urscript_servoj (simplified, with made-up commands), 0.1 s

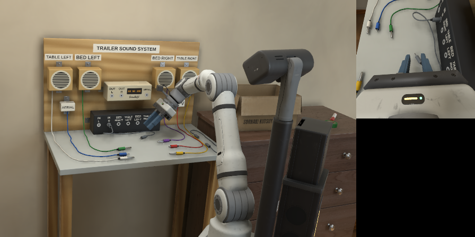R joints 47 26 85 45 77 -113, 553 -306 67, 48 50 -72, 77 -63 7, 28. Torso joints 255. Base. Camera -257 1293 686, 37 -88 -31, -91 -41 9
servoj([0.8230, 0.4545, 1.4875, 0.7835, 1.3441, -1.9776])
rq_move(190)
set_torso([0.255])
set_base([0.000, 0.000, 0.0000])

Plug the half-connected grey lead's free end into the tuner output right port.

servoj([0.8250, 0.5122, 1.4258, 0.7854, 1.4081, -2.0401])
